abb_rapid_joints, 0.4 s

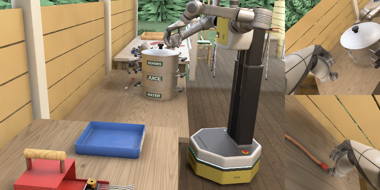R joints 46 36 -59 83 20 -77 69, 738 -252 65, -5 -17 -98, 96 -27 0, 34, tips 14 25 134, 26 76 135, 7 75 136, -11 43 71. L joints 42 94 -29 115 100 -60 1, 580 422 392, 0 0 -100, -82 57 0, 32, tips 15 -27 134, 25 -75 135, 6 -75 136, -11 -75 131. Torso joints 726. Base. Camera 1006 2088 660, -14 -94 -32, -99 14 2
T_ROB_R: MoveAbsJ [45.6,36.3,-58.7,82.8,19.7,-76.6,69.5], vmax, fine, tool0;
T_ROB_R: g_MoveTo 34.2;
T_ROB_R: Set_thumb [14.4,25.1,134.1];
T_ROB_R: Set_index [25.7,75.6,135.1];
T_ROB_R: Set_middle [7.0,75.5,135.8];
T_ROB_R: Set_ring [-10.8,43.4,71.0];
T_ROB_L: MoveAbsJ [41.8,93.9,-28.8,115.3,100.5,-59.9,0.9], vmax, fine, tool0;
T_ROB_L: g_MoveTo 31.8;
T_ROB_L: Set_thumb [14.6,-26.8,134.2];
T_ROB_L: Set_index [24.9,-75.0,135.1];
T_ROB_L: Set_middle [6.2,-74.5,135.5];
T_ROB_L: Set_ring [-11.3,-75.2,131.1];
Set_torso [725.9];
Set_base [0.0,0.0,0.0];

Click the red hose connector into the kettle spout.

T_ROB_R: MoveAbsJ [44.4,34.4,-59.8,78.3,18.0,-72.4,69.3], vmax, fine, tool0;
T_ROB_R: g_MoveTo 34.4;
T_ROB_R: Set_thumb [14.5,25.1,134.2];
T_ROB_R: Set_ring [-10.9,43.8,71.4];
T_ROB_L: g_MoveTo 31.3;
T_ROB_L: Set_thumb [14.5,-26.8,134.2];
T_ROB_L: Set_middle [6.1,-74.6,135.5];
T_ROB_L: Set_ring [-11.3,-75.9,131.2];
Set_base [0.2,-0.2,0.0];
